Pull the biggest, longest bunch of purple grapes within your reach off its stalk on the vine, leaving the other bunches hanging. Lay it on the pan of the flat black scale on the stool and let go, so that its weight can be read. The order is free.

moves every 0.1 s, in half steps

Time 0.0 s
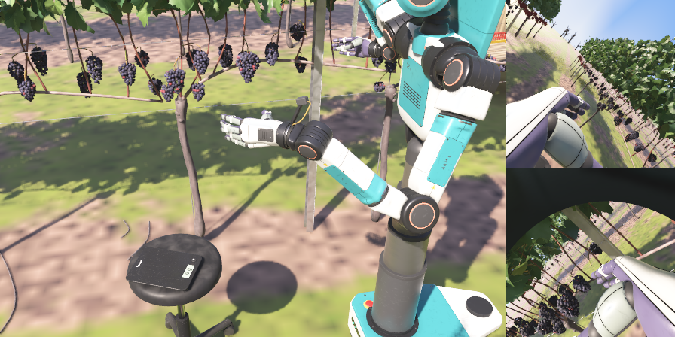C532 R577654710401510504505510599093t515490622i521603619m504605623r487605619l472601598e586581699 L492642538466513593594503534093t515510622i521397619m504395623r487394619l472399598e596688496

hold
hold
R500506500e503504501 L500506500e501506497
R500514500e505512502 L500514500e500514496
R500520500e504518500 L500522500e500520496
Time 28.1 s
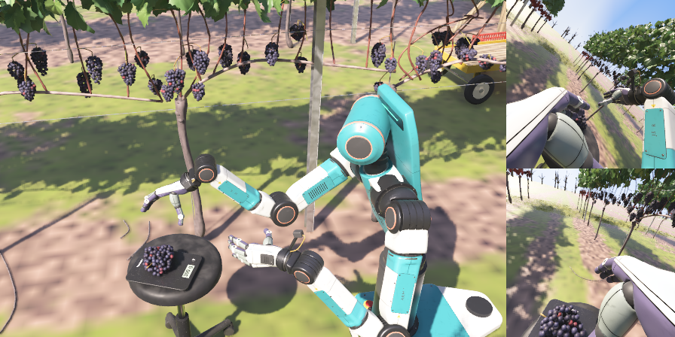C532 R421744565475590464407488535093t515480616i521614613m504616616r488616613l471611591e519756590 L492742538466513593594504534093t515510622i521397619m504395623r487394619l472398598e591792485

R500500500
R501500502
hold
R501498502
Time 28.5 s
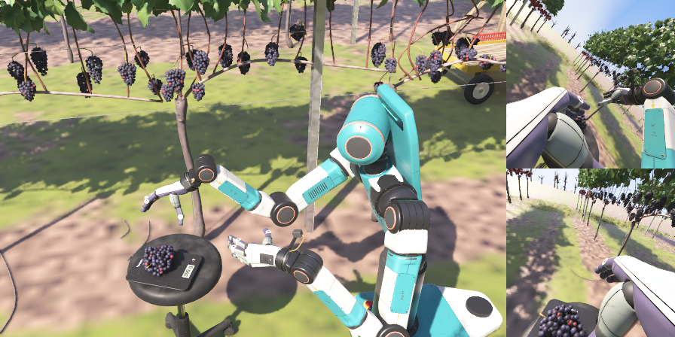C532 R421744566475590464407488535093t515480616i521614613m504616616r488616613l471611591e519756590 L492742538466513593594504534093t515510622i521397619m504395623r487394619l472398598e591792485

hold
hold
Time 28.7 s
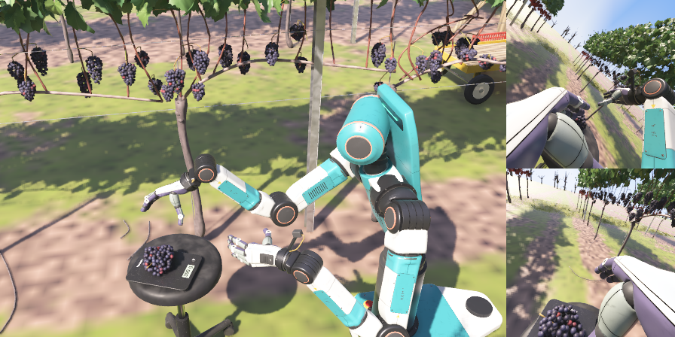C532 R421744566475590464407488535093t515480616i521614613m504616616r488616613l471611591e519756590 L492742538466513593594504534093t515510622i521397619m504395623r487394619l472398598e591792485

R501498497
hold
hold
hold
hold
hold
hold
hold
hold
L500498500
R499500498 L499500498
done
